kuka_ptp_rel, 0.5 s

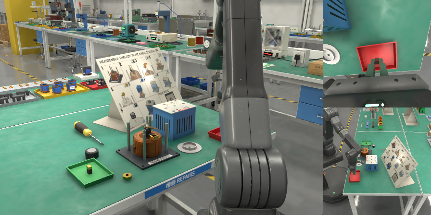R joints 77 40 81 0 59 -41, 119 -523 60, 1 0 -100, -58 -82 0, 12. Torso joints 347. Base. Camera 86 553 469, 25 -91 -32, -96 -26 1

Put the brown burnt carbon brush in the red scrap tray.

PTP_REL {A1 0.29, A2 1.91, A3 1.03, A4 0.01, A5 -2.94, A6 -0.32}
GRIP(0.2)
